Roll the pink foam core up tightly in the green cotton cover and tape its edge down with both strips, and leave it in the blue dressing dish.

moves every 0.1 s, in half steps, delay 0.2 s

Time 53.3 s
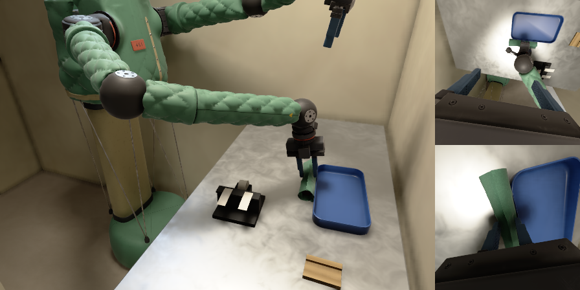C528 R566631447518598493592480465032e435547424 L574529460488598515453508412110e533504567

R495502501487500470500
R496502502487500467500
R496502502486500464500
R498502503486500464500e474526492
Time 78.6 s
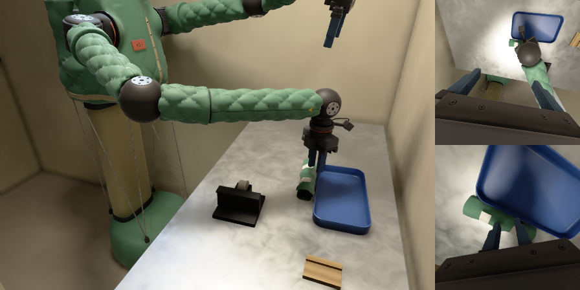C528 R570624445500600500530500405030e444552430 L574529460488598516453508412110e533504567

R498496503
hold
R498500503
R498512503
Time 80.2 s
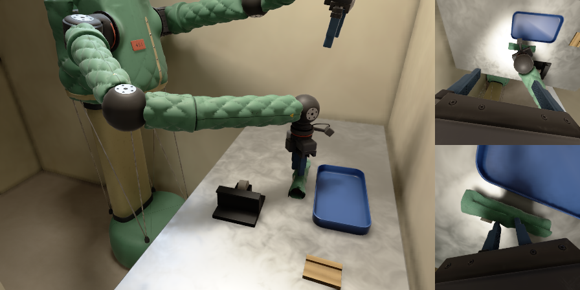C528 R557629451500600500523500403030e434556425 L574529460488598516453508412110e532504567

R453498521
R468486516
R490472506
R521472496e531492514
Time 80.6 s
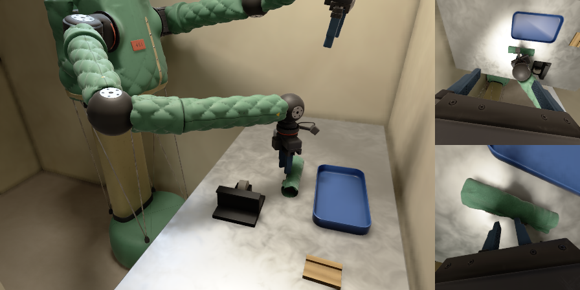C528 R547630455500600500523500403030e426556421 L574529460488598516453508412110e533504567

R545482487e549494524
R556486484
R550488481
R529492489
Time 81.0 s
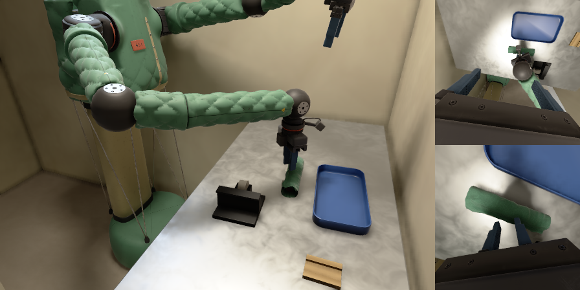C528 R553625453500600500523500403030e429554422 L574529460488598515453508412110e533504567

R508494498
hold
hold
hold
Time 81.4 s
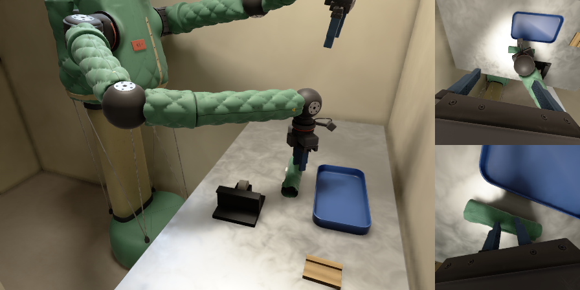C528 R558625451500600500523500403030e434554425 L574529460488598516453508412110e533504567

hold
R501500503
hold
hold
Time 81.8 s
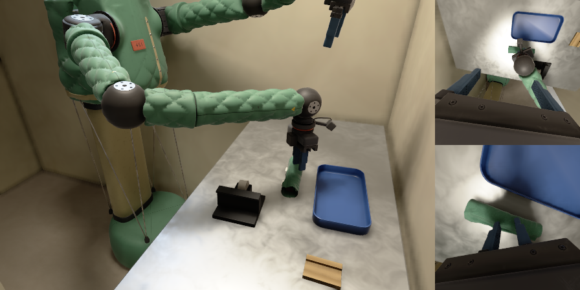C528 R558624451500600500523500403030e434554425 L574529460488598515453508412110e533504567

R498496503
hold
hold
R501508503
R503518502
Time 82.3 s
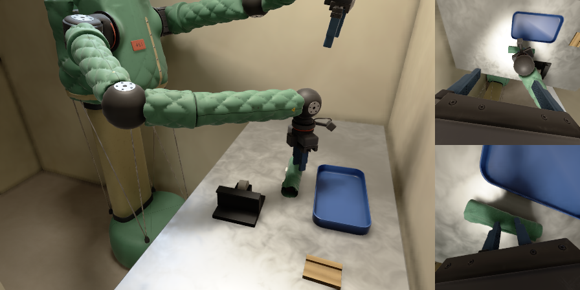C528 R558625451500600500523500403030e435554425 L574529460488598516453508412110e533504567

R502524501
R497520501
R488510505
R478504510
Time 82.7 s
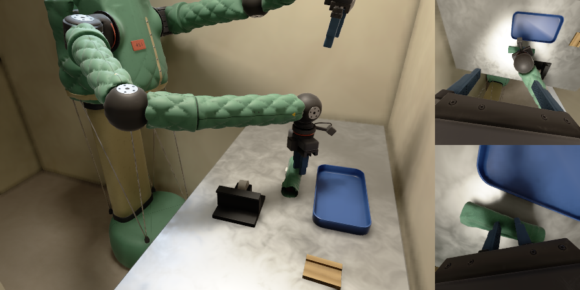C528 R559629451500600500523500403030e435556426 L574529460488598515453508412110e533504567

R466504515
R458502517e482506492
R455504518e480504491
R454504520
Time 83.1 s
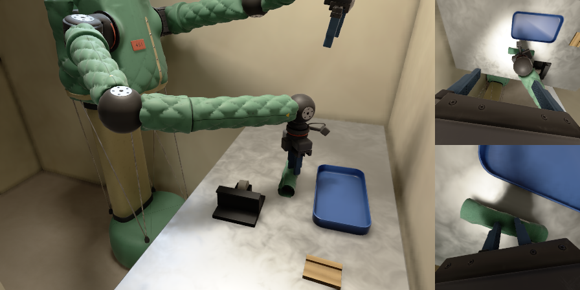C528 R554629453500600500523500403030e432557424 L574529460488598515453508412110e533504567

R453504521
R453502521
R455502522
R458498520
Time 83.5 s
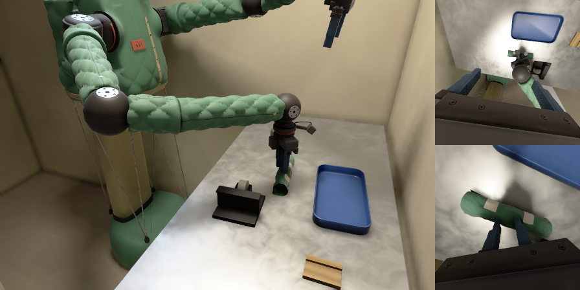C528 R544629456500600500523499403030e425556420 L574529460488598515453508412110e532504567

R470486515
R489472507
R521466496
R545472487e547490518
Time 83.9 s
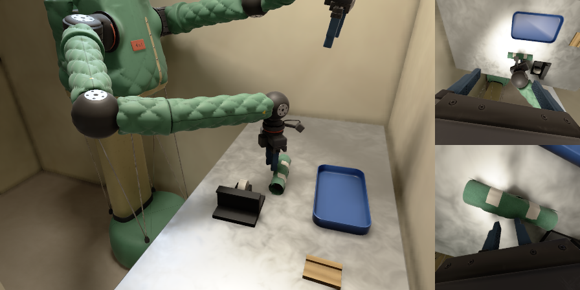C528 R537628459500600500523500403030e419556418 L574529460488598516453508412110e533504567

R557476482
R552478482
R529484489
R508492498
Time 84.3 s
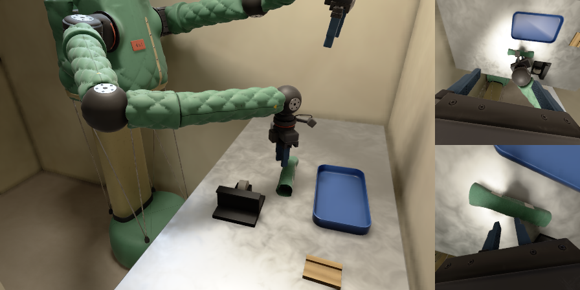C528 R547623456500600500523500403030e425553420 L574529460488598515453508412110e533504567

hold
hold
hold
hold
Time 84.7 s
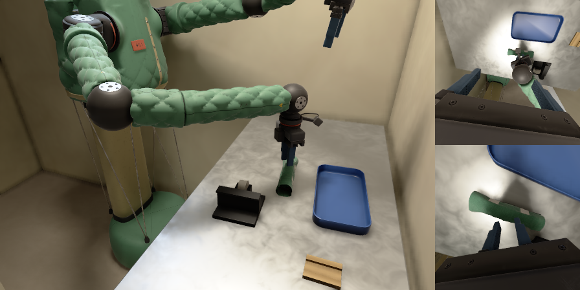C528 R549622454500600500523500403030e427553421 L574529460488598516453508412110e533504567

R501502503500478500540
R501504503500456500540
R502506501498438499540
R502508501498426499540e520498509
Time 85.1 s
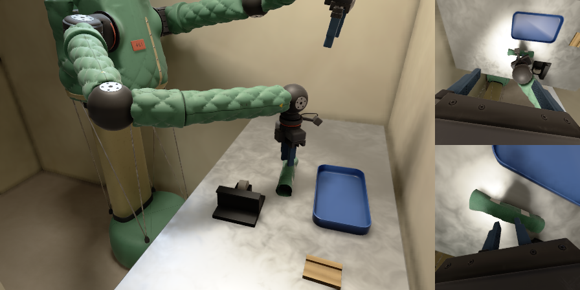C528 R549623455500600500533500406030e428553421 L574529460488598515453508412110e533504567

R502508501500422500523
R502508501500422500500
R502508501500426500500
R502510501500440500500
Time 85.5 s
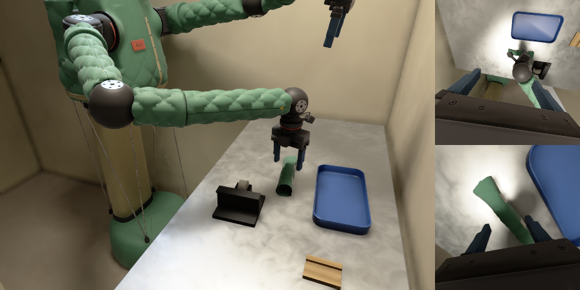C528 R550625454500600500577500437074e428552421 L574529460488598515453508412110e533504567

R501524503500464500500
R501538503
R501544503e519524515
R499540502498500499500
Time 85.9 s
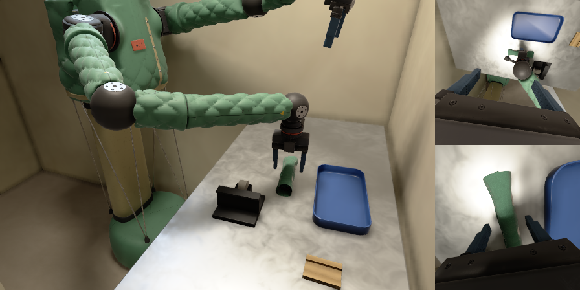C528 R551630454500600500595500468074e429553422 L574529460488598515453508412110e533504567

R498524503
hold
hold
hold
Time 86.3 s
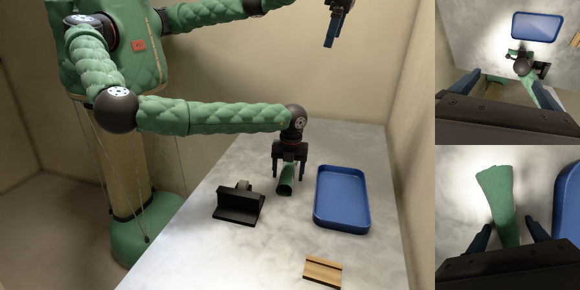C528 R551637454500600500595500469074e430556423 L574529460488598516453508412110e533504567

hold
hold
R499496502
R499494502
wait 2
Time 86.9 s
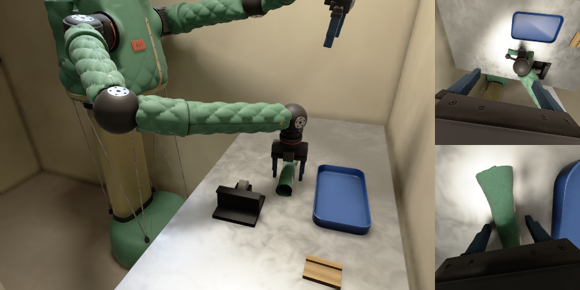C528 R551637454500600500595500468074e430556423 L574529460488598516453508412110e533504567

hold
R499496502500500500462
hold
hold
hold
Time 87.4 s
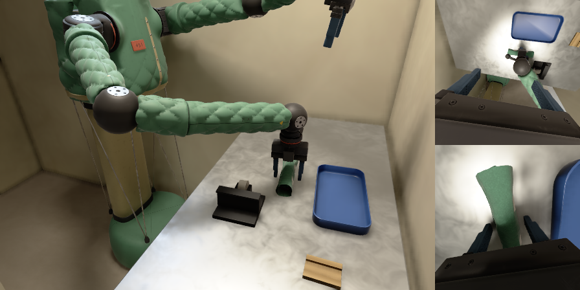C528 R551637454500600500595500468057e430556423 L574529460488598515453508412110e533504567

hold
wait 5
R498482503
R498456503
R507428495
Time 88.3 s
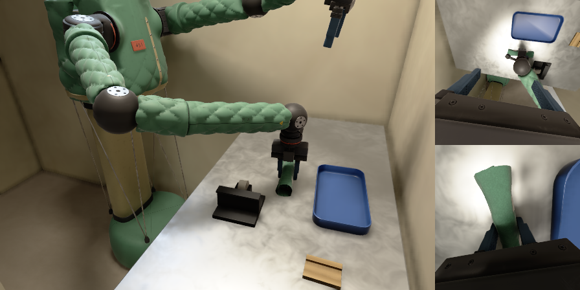C528 R551637454500600500595500468040e429556423 L574529460488598515453508412110e533504567

R522412482
R541420468e547470518
R565444452500502500500e561480530
R578474441500504500500e574492543
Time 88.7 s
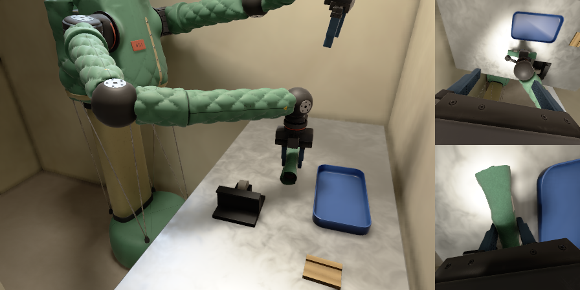C528 R554622451501600500595499469040e430551422 L574529460488598515453508412110e533504567

R583494437500504500500
R583508437498504499500
R579520439
R569526445
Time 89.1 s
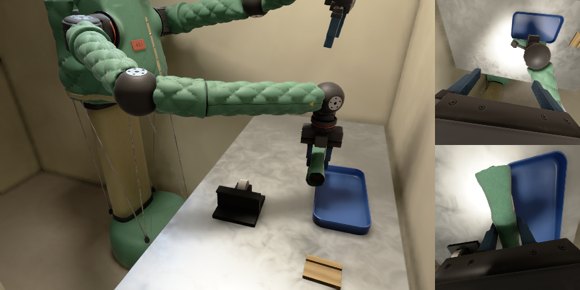C528 R571618438500600501594501466040e442547428 L574529460488598516453508412110e533504567

R552522458498502499500
R531514474
R512504491
hold
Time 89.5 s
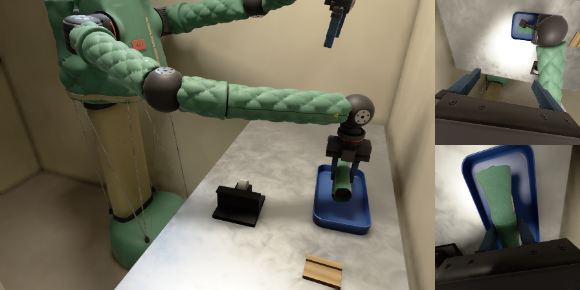C528 R585623427500600501594501465040e457549440 L574529460488598515453508412110e533504567

R498496503498500499500
hold
hold
R497520505
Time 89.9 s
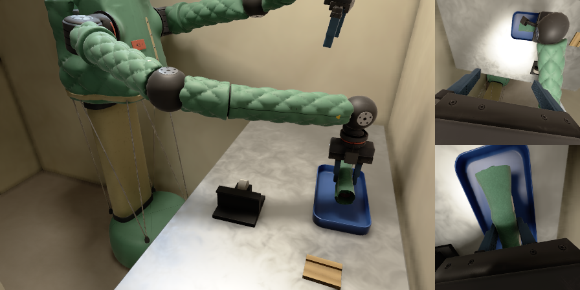C528 R585623426500600500594500465040e459550442 L574529460488598516453508412110e533504567

R493540505e529526533
R493542505
R496530502
R497528505
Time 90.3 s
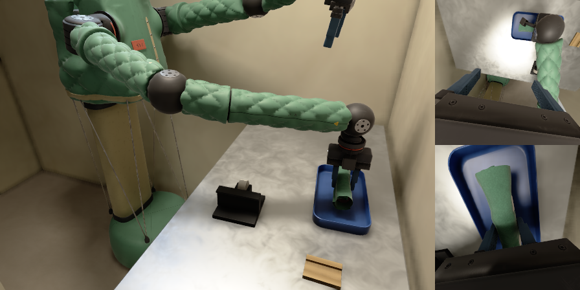C528 R585630426500600500594500465040e459552442 L574529460488598515453508412110e533504567

R496524502
R496512502
hold
hold
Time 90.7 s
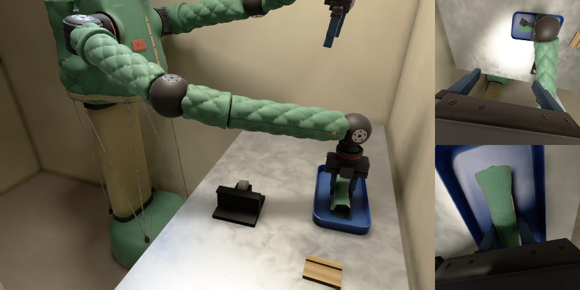C528 R585636426500600500594500465040e460555444 L574529460488598515453508412110e533504567

R499496502
R499496502500500500518
hold
R498496503
hold
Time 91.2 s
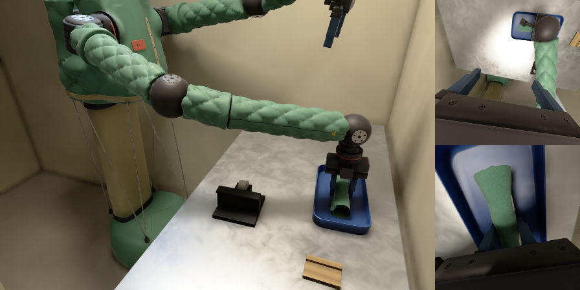C528 R585636426500600500594500465045e460555444 L574529460488598515453508412110e533504567

hold
hold
R498492503
R498476503
R498454503
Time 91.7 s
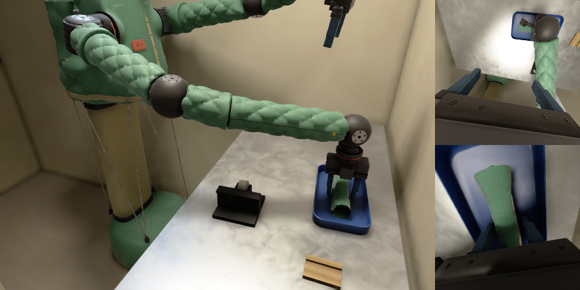C528 R585636426500600500594500465058e460555444 L574529460488598515453508412110e533504567

R499432502
R498418503e523470513
R500410504e524466514
R498412503e524466514
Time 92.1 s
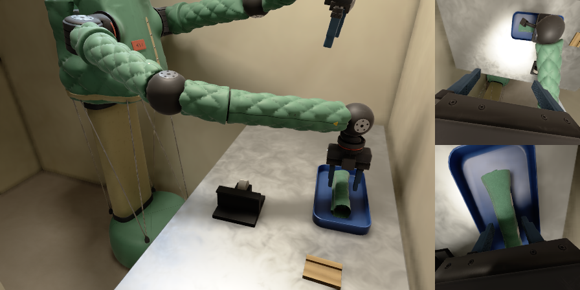C528 R585626426500600500594500465058e458552442 L574529460488598516453508412110e533504567

R498432503e524480518
R499452502
R500472504
R498488503
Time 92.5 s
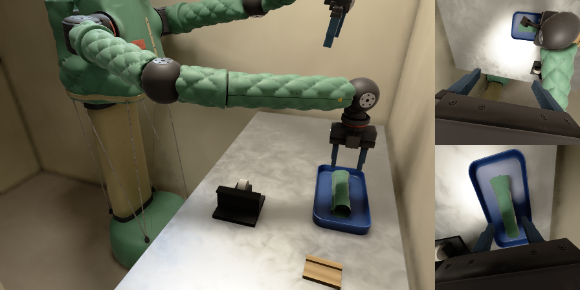C528 R585610426500600500594500465058e457543439 L574529460488598515453508412110e533504567

hold
hold
hold
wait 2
R497496505
